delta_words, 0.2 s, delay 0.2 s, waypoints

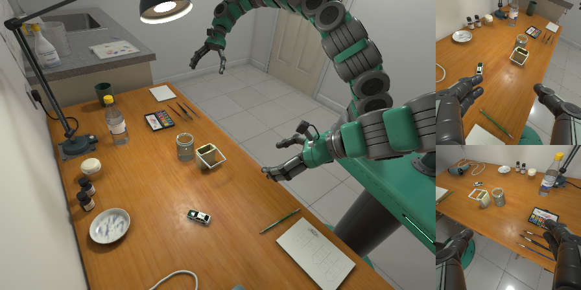R -30 411 937, -30 68 -67, -89 4 45, 120, tips 0 -69 145, 12 68 147, -12 68 147. L 170 423 420, -62 68 39, 43 -11 89, 85, tips 0 52 146, 12 -51 147, -12 -51 147. Camera 1415, 3 67 74, 100 -4 0

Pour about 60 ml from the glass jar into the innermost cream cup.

R left 57 down 63 near 63 tipnear 3 ccw 13 tipleft 1 open 1t500501501i500501499m500501499 L left 16 down 45 away 53 ccw 1 close 1t500500500i500500500m500500500
